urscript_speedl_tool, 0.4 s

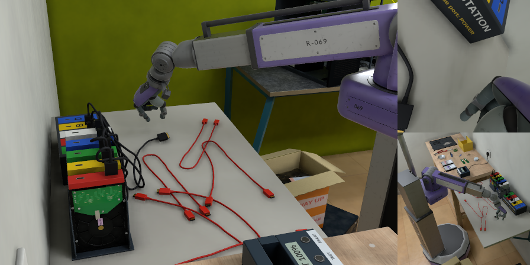R -123 557 1271, 31 86 40, -95 28 14, 14, tips 15 26 122, 15 73 123, 6 36 87, -9 32 78, -18 32 70. Base. Camera 604, 1 43 90, 100 -2 0

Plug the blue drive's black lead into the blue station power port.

speedl(in_tool([0.022, -0.013, -0.001, -0.50, -0.77, 0.20]), a=5)
rq_move(222)
set_thumb([0.000, 0.000, 0.000])
set_index([0.000, -0.007, 0.000])
set_middle([0.000, 0.000, 0.000])
set_ring([0.000, 0.000, 0.000])
set_little([0.000, 0.000, 0.000])
set_base([0.000, 0.000, 0.000])
